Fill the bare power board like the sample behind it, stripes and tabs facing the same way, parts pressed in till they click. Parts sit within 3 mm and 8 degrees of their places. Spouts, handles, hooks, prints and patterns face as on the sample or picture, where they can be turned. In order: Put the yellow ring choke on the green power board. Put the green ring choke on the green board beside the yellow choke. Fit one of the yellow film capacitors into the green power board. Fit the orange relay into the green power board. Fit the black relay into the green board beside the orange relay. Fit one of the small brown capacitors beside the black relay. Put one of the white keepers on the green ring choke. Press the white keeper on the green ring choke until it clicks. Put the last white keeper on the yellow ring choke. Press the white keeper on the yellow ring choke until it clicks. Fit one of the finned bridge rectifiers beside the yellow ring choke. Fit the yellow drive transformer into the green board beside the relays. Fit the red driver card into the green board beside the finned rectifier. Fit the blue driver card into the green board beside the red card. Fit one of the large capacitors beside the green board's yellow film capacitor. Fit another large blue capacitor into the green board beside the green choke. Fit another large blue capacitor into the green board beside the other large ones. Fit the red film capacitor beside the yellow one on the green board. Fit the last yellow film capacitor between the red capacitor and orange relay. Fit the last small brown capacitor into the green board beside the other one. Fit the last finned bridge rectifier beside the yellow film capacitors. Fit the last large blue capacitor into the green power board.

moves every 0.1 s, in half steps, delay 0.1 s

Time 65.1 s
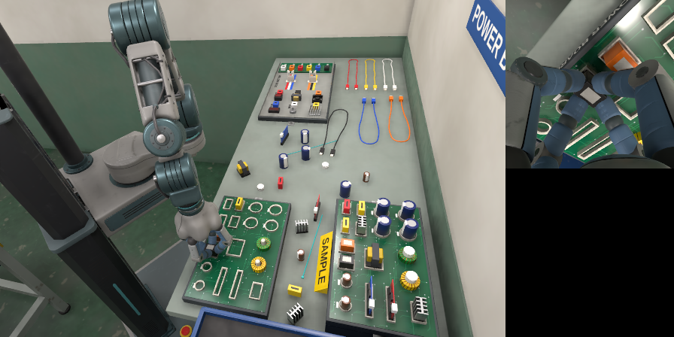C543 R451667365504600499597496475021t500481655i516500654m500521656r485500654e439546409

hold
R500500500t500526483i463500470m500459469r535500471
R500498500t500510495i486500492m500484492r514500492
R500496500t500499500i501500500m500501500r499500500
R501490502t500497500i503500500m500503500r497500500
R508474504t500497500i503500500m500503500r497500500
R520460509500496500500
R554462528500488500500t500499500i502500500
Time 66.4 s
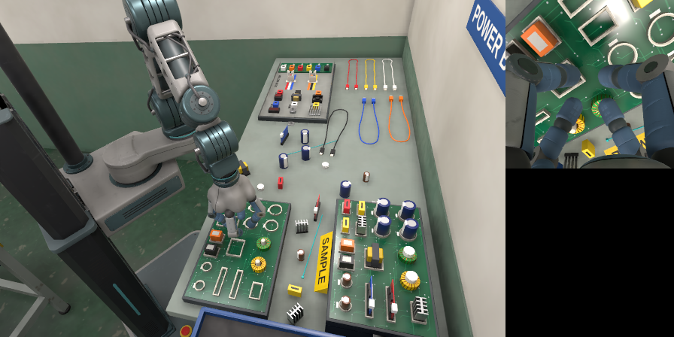C543 R475658377503600500600497493035t500473657i526500656m500527657r475500656e444544422

R620500564500462500500t500499500
R620500564500460500500m500501500r499500500
R620502562500460500500r499500500
R620500562500460500500
R620500562500460500500
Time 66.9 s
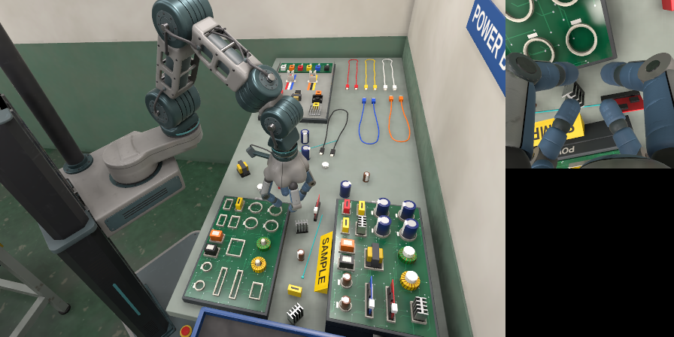C543 R507658394501600501596499528039t500471657i529500657m500529657r472500657e458549425

R619500563499462498500
R619500563499462498500
R619500563500464500500
R615502558500468500500
R608502553500474497500
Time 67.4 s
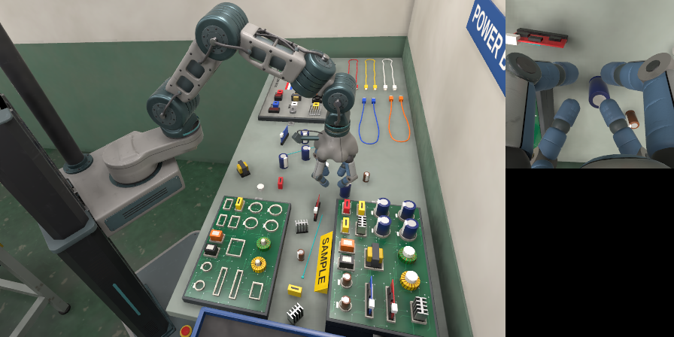C543 R539658411499600500580500560039t500471657i529500657m500529657r471500657e478561428

R593500548500478497500
R577500537500484497500
R553506524500490497500
R533512515500494497500
R515508506
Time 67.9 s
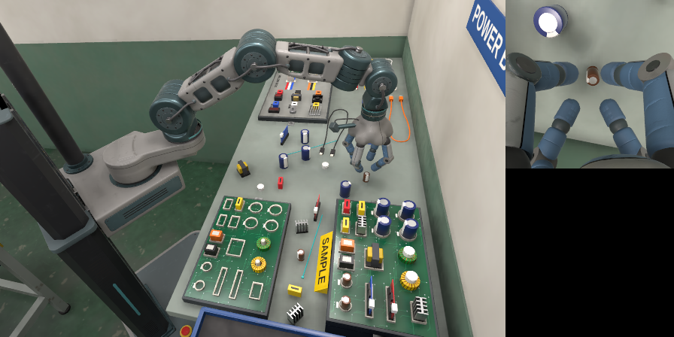C543 R562659422499600500568500574039t500471657i529500657m500529657r471500657e492576430

hold
hold
hold
R503518500500510500500
R503536500500518500500
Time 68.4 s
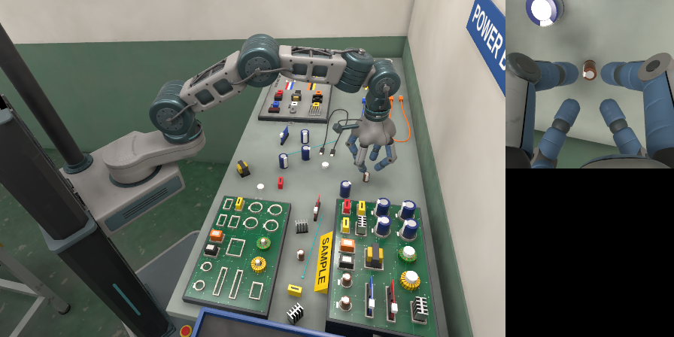C543 R564660423500600500567500574039t500471657i529500657m500529657r471500657e494579430

R502546499500516500500
R500544500500508500500
R502536499
R500526500
R500512500
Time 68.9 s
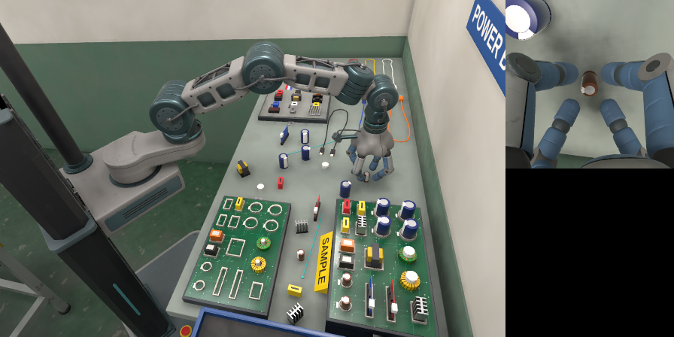C543 R564671423500600500574500567039t500471657i529500657m500529657r471500657e496584429

R500504500
hold
hold
Rt500505500i494500500m500494500r505500500
Rt500511500i488500500m500488500r511500500
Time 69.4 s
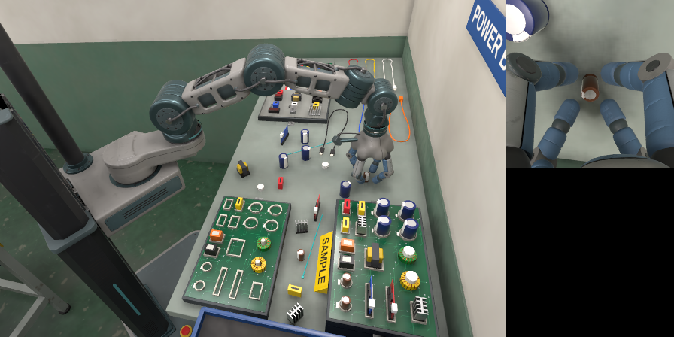C543 R564672423500600500574500567039t500471657i529500657m500529657r471500657e496584429

Rt500511500i488500500m500488500r511500500
Rt500512500i488500500m500488500r512500500
Rt500503499i495500498m500495498r505500498
Rt500511494i482500490m500482490r518500491
Rt500520487i469500478m500469478r530500479
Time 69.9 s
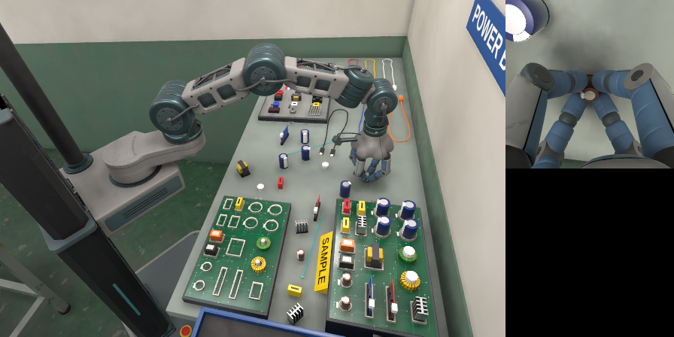C543 R564672423500600500574500567015t500483657i516500658m500517658r483500657e496584429

Rt500524484i463500472m500463472r536500473
R500496500t500524484i464500472r536500472
R497476500500502500500i463500471m500463471r536500472
R491454495t500524484r537500472
R465434480500510500500i462500470m500462470r537500471e467446504
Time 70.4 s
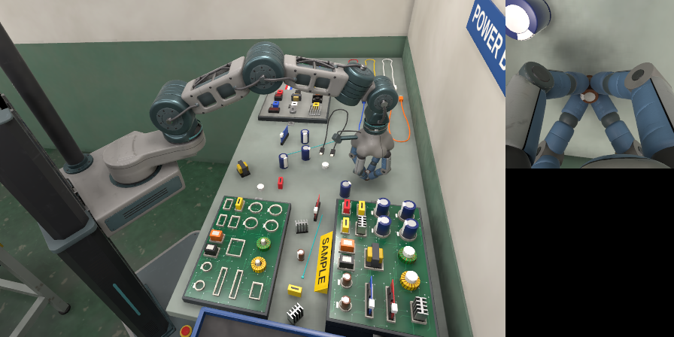C543 R564669423500600500574500567011t500485656i514500656m500515656r485500656e496583429

R437428461500520500500t500525483i462500469m500461469r538500470
R410442447500532500500i461500468m500461468r538500469
R391464434501542502500
R382482429500548503500
R380492430500552503500
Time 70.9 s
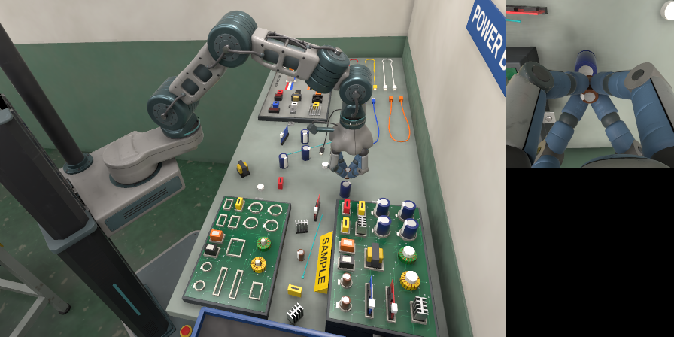C543 R543655410501600500589499545011t500485656i514500656m500515656r485500656e480564428

R380498430501558502500
R382500429500560500500
R382500429498562501500
R382500429500562503500
R382500429501562502500
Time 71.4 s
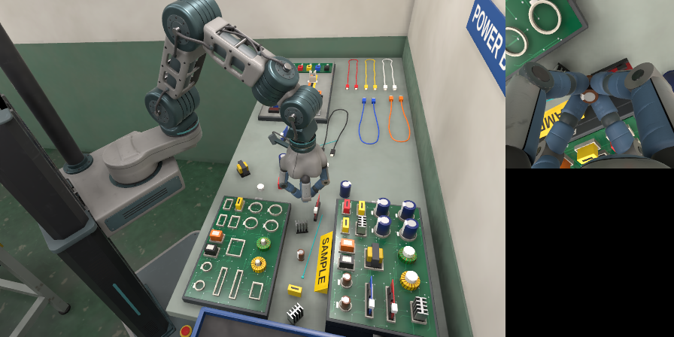C543 R511655391502600500600498492011t500485656i514500656m500515656r485500656e461551425

R383500428501562502500
R383500430500562503500
R383500430498560501500
R382500429498556501500
R383500428500552500500
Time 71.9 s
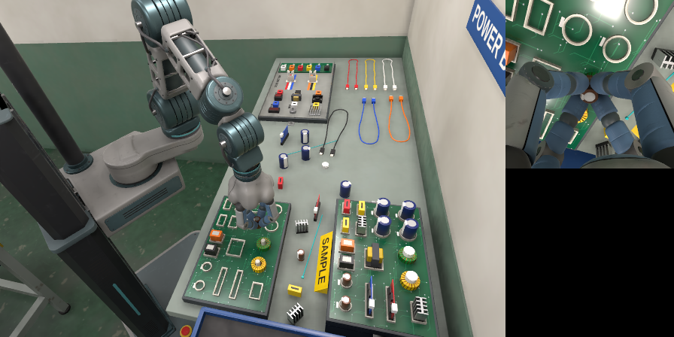C543 R480655372502600499580498440011t500485656i514500656m500515656r485500656e447546421

R389502431501546502500
R397506437500540503500
R414518449498530501500
R434530461498522501500
R463536476
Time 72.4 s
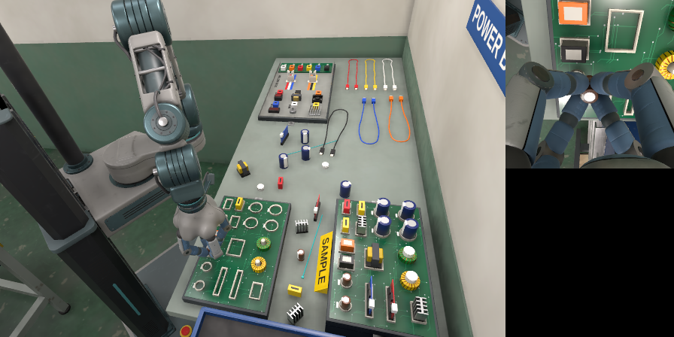C543 R453657356501600499553498415011t500485656i514500656m500515656r485500656e440545412

R485534491500504500500
R497520500
hold
hold
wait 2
R501504502500498500500
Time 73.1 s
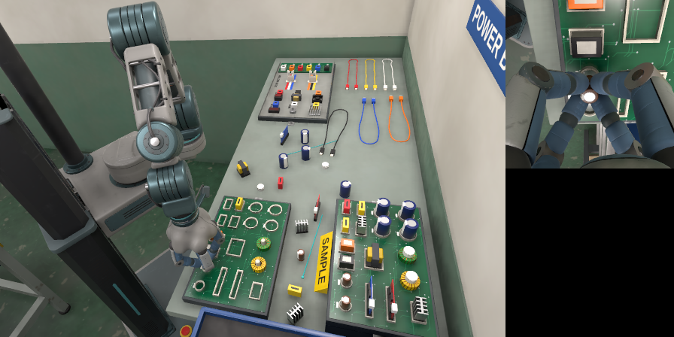C543 R449663354501600499550499413011t500485656i514500656m500515656r485500656e440547405

R501508502500494500500
R501510502
R500510500
R500510500
R500510500
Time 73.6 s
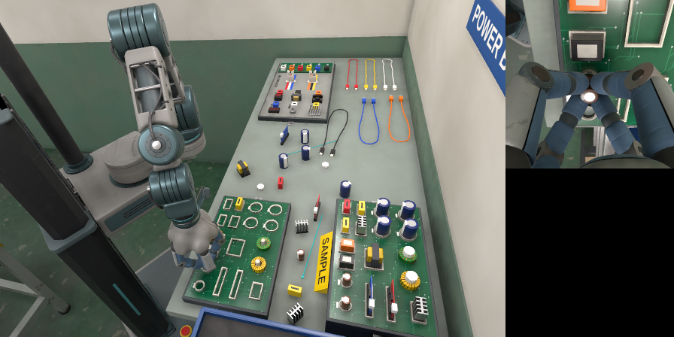C543 R450665354501600499552499415011t500485656i514500656m500515656r485500656e440548404

R500514500e501508494
R498518501e499512496
R501520502
R501522502
R501526502501500502500
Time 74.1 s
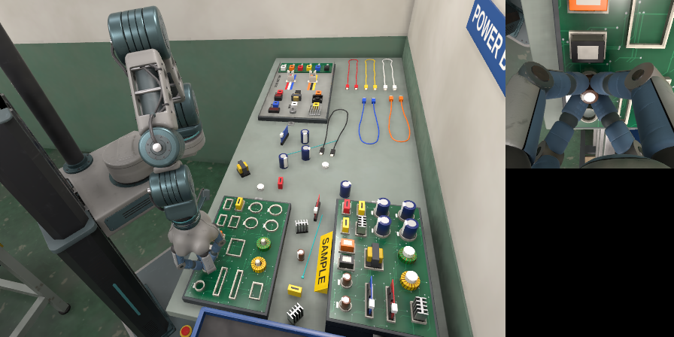C543 R449666354501600498552498415010t500485655i514500656m500515656r485500656e440549404

R501522502
R501524502
hold
R501518502
R501512502
R501506502
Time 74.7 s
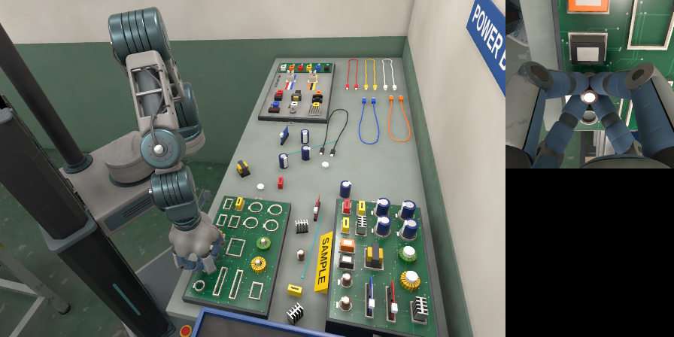C543 R450667354501600498552498415010t500485655i514500656m500515656r485500656e440549404

R500502500
hold
R500502500
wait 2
R500500500t500514493i478500487m500478487r522500487
Rt500499500i501500500m500500501r501500500
R500498500t500498500i502500500m500502500r498500500
R500494500t500496500i504500500m500504500r496500500
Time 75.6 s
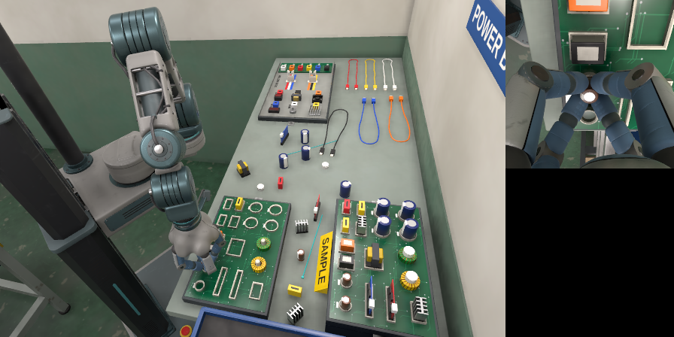C543 R449667354501600499552499415012t500484656i515500656m500516657r484500656e440549404

R501478502t500493500i507500500m500507499r493500500
R505460509t500492501i508500500m500508500r492500500
R525462539r494500501
R548474574500502500500i504500501
R561488600500504500500t500499501m500501501
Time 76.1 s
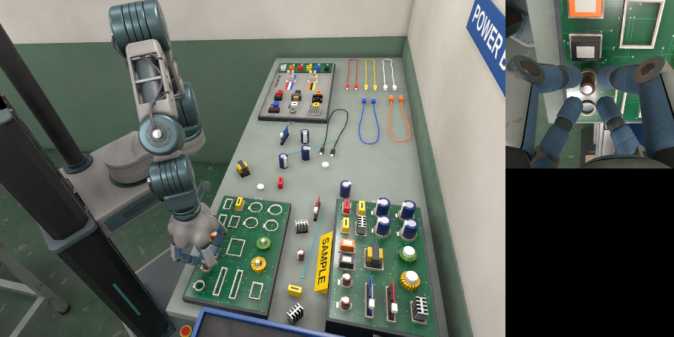C543 R452660358501600499552499415030t500475657i524500657m500524657r475500657e439546411

R563496611501504502500
R563500614503504500500
R562500617503506500500
R558500618
R554500619500504500500
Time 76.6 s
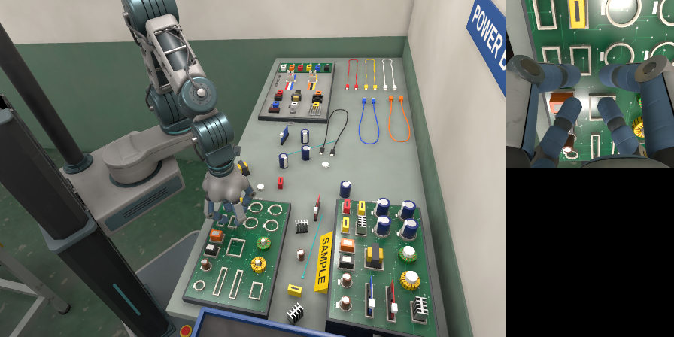C543 R468659387500600499549499413032t500474658i526500658m500526658r474500657e440543431

R550500614502504499500
R545500608502504499500
R538500590502504499500
R528502572
R518508550
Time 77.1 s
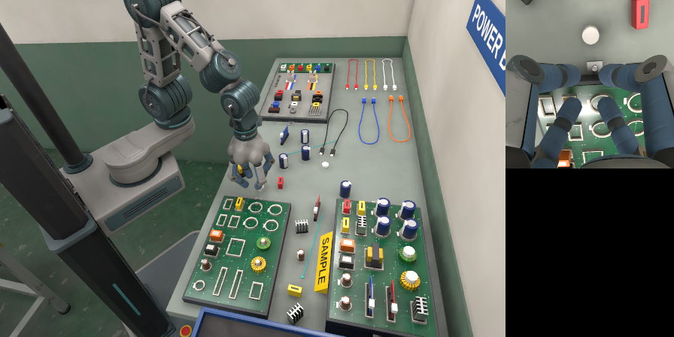C543 R481659416500600499545499411032t500474658i526500658m500526658r474500657e438543444

R511512532
hold
R503502503
hold
hold
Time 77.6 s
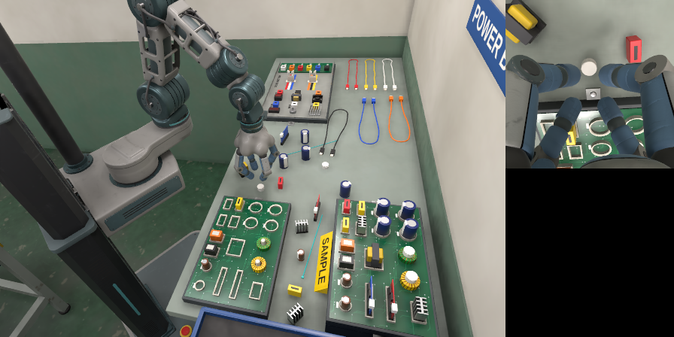C543 R484660424500600500545500411032t500474658i526500658m500526658r474500657e439543447

R499524498
R497548500
R500560500
R500556500
R497546500
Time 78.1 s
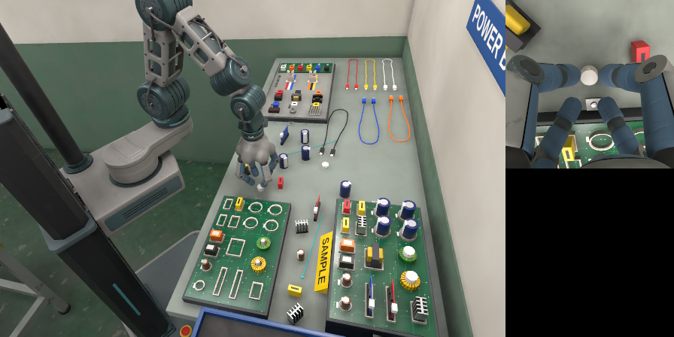C543 R484669423500600500545500411032t500474658i526500658m500526658r474500657e445546443

R499532498
R500516500
hold
Rm500501500
hold
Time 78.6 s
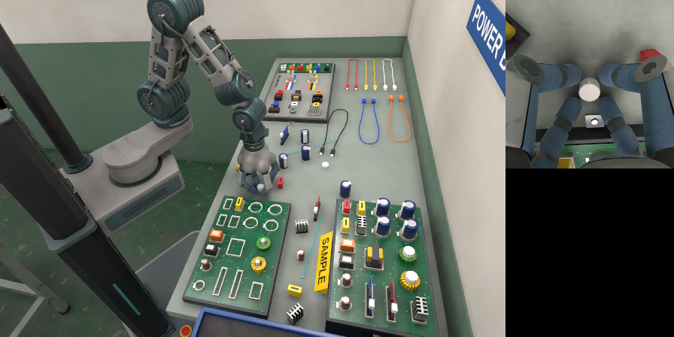C543 R484676423500600500545500411032t500474657i526500657m500525657r474500657e450549440

Rt500506500i494500500m500495500r506500500
Rt500510500i490500500m500490500r510500500
Rt500511495i483500492m500483492r517500492
Rt500521488i467500480m500467480r533500480
R500500500t500528481i459500468m500458467r541500468
R500480500t500526483i461500470m500460470r539500470
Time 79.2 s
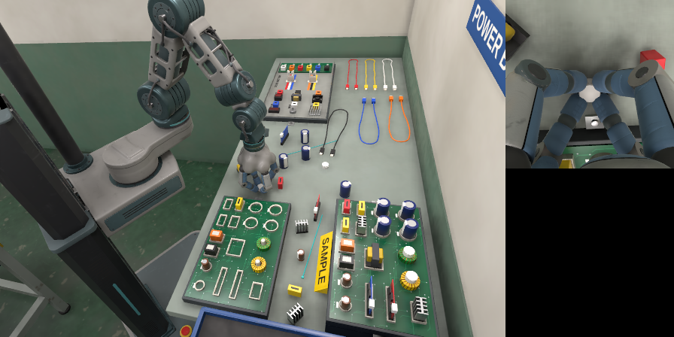C543 R484676423500600500545500411015t500483655i517500656m500517656r483500656e451549440

R501458494
R500438469
R502428439t500525484
R503442407501498502500
R504462385500496500500
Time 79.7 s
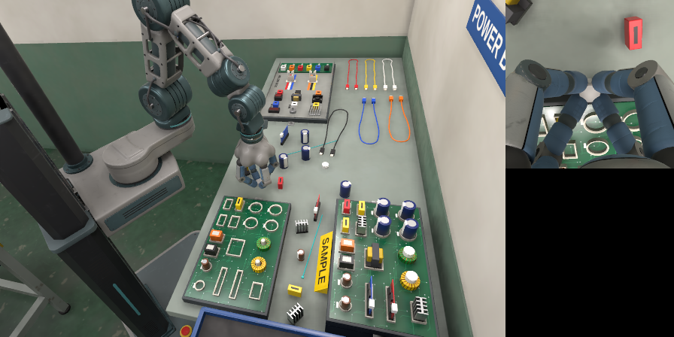C543 R484661412501600500546500411014t500484655i517500656m500517656r483500656e442544440

R505482374498494501500
R504492372498494501500
R503498378500496500500
R504500388499496498500
R503502407
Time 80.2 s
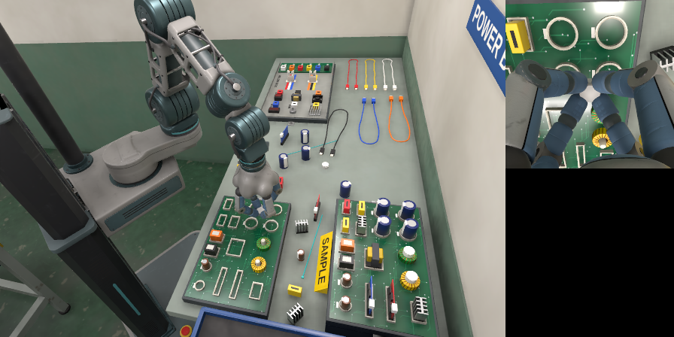C543 R485659382500600500549500413014t500484655i517500656m500517656r483500656e448546425

R502504426497498500500
R501510450
R501516473
R501512489
hold
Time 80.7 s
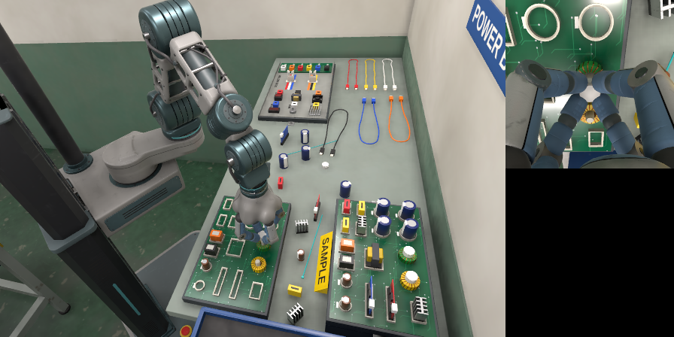C543 R485661367500600499551499414014t500484655i517500656m500517656r483500656e452549412

hold
hold
R500506503
R500512503
R501516502
R500516500
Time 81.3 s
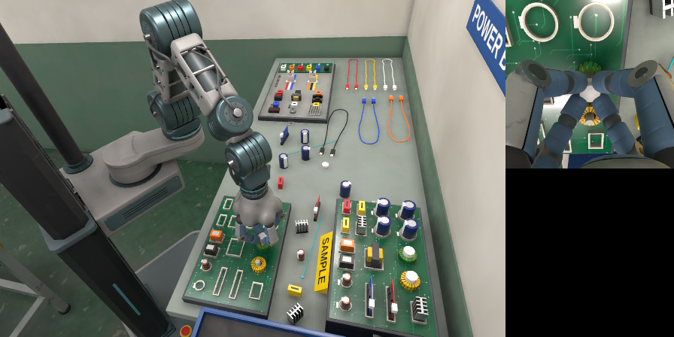C543 R485662367501600499550499414014t500484655i517500656m500517656r483500656e453550412

R500514500
R500512500
R500508500
hold
hold
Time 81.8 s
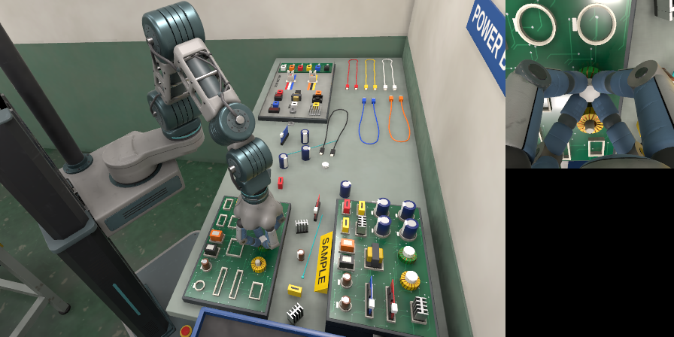C543 R485665367501600499550499414014t500484655i517500656m500517656r483500656e454551411

Rt500513493i478500487m500478487r522500487
R500502500t500499500i501500500m500501500r501500500
R500500500t500498500i502500500m500502500r498500500
R500498500t500496500i504500500m500504500r496500500
R500492500501498502500
R500482500
R500476500503500500500t500498500i503500500m500503500r497500500
R500476500t500497502i504500501m500503501r497500501
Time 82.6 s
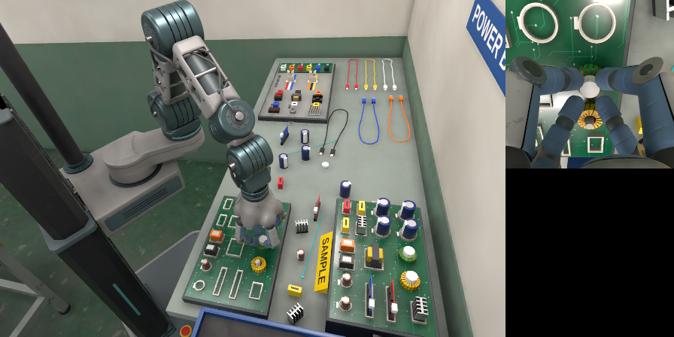C543 R485663367500600499551499414024t500479655i521500656m500522656r478500656e453550411

R500484500t500496502i504500501m500504501r496500501
Ri503500501
Rr498500501
hold
Rt500505500i495500500m500495500r505500500
Rt500511500i489500500m500489500r512500500
